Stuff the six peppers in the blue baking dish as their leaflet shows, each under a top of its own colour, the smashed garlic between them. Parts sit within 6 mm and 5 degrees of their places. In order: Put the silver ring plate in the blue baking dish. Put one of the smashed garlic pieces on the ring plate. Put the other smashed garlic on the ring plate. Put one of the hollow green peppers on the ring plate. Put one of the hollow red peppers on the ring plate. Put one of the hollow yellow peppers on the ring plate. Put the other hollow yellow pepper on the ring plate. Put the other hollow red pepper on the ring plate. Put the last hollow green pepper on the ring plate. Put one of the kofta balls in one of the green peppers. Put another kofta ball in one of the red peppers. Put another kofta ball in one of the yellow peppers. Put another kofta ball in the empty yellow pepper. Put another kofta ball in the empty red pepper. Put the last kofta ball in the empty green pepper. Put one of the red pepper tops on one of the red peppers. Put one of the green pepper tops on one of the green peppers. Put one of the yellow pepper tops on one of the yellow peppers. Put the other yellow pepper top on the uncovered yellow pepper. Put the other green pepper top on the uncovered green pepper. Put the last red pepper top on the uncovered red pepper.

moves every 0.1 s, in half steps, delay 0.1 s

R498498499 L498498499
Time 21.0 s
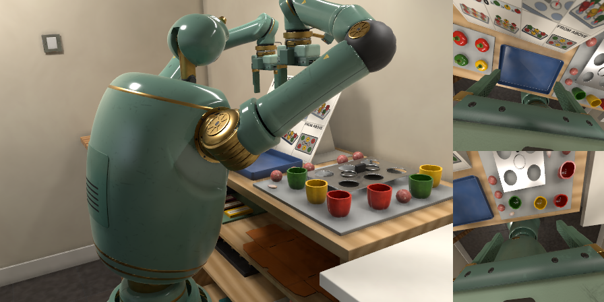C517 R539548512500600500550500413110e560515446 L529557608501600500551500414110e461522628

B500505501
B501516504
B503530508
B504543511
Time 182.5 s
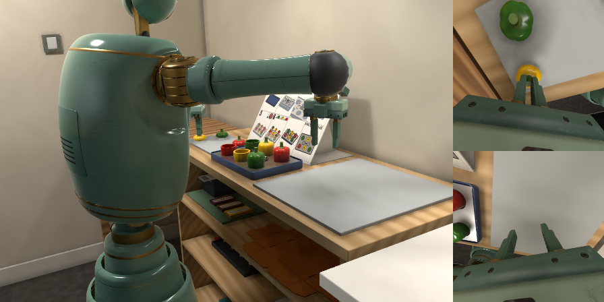C517 R562586534499600500581500441051e545527464 L463607682500600500491500400011e392541669

L504470493500500500497
L518462460500500500497
L533462425500500500497
L543468400500500500497
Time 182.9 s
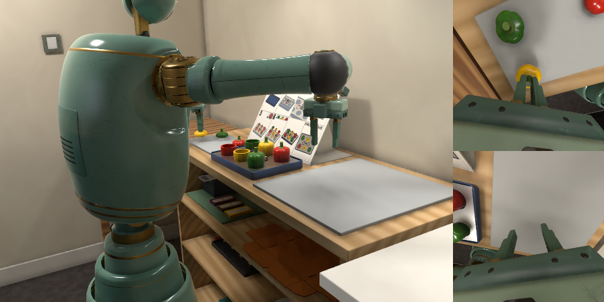C517 R561586534500600500581500441051e545527464 L466600676500600500491500400011e393540669

L549474387499500502497
L552476384499498502497
L552476384500498500497
L552476384500498500497
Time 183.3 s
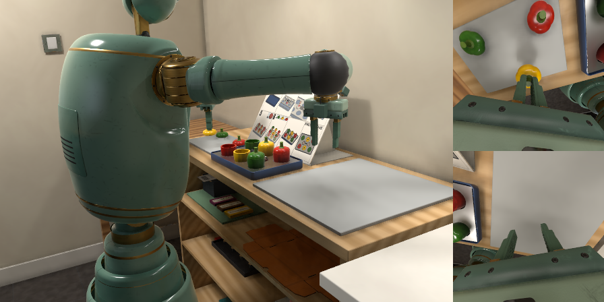C517 R562586534500600500581500441051e545527464 L477594652500600501492501400011e404539670

L552478384497498500497
L552476384497500500497
L551476383500500500497
L552476384500498500497
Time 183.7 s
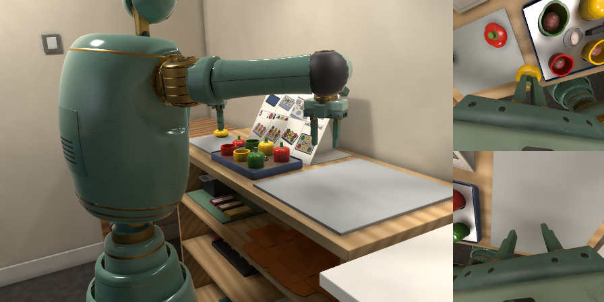C517 R562586534500600500581500441051e545527464 L489589626500600500493500400011e425535667

L552478384
L552480384498498499497
L551484391498498499497
L540494413498500499497
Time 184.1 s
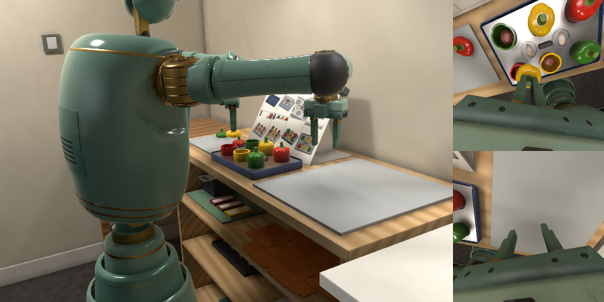C517 R562586534500600500581500441051e545527464 L500585600499600501494501400011e449529656

L528502437498500499497
L515502468498500499497
L503500490498500499497
L500500500498500499497
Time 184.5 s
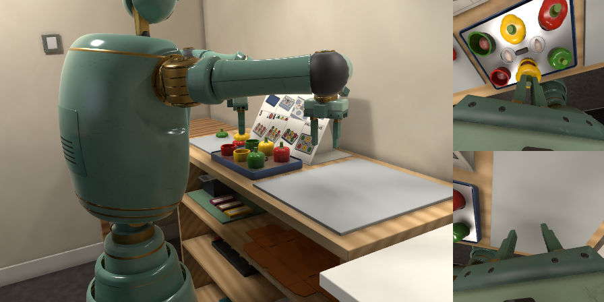C517 R562586534499600500581500441051e545527464 L505585589499600501494500400011e461527646

L499498502498500499497
L500502500498502499497
L499516502500502500497
L496530502500502500497
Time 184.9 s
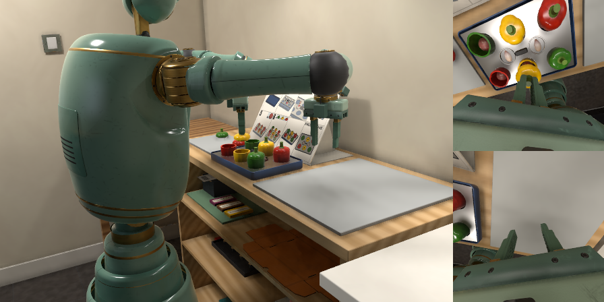C517 R562586534499600500581500441051e545527464 L505586589500600500494500400011e460528646

L496540502e497538503
L496542502501500498497
L499534502
L498522499
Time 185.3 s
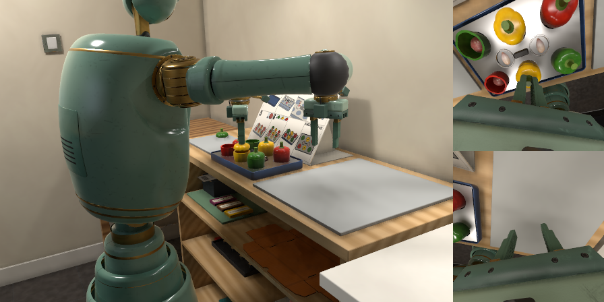C517 R562586534499600500581500441051e545528464 L505595589500600500493500400011e460535646

L498512499
L500502500500500500497
hold
L500500500500500500497
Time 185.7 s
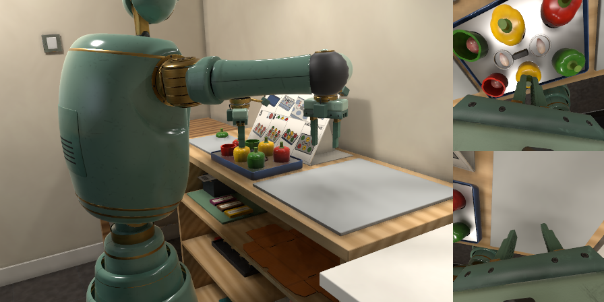C517 R562586534500600500581500441051e545528464 L505597589500600500493500400011e460537646

L500500500500500500515
hold
hold
hold
L498494499
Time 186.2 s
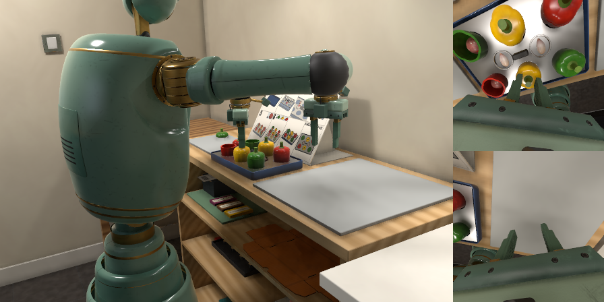C517 R562586534499600500581500441051e545528464 L505597589500600500493500400026e460537646

L498474499
L499454507
L490456542
L483470581500498500500
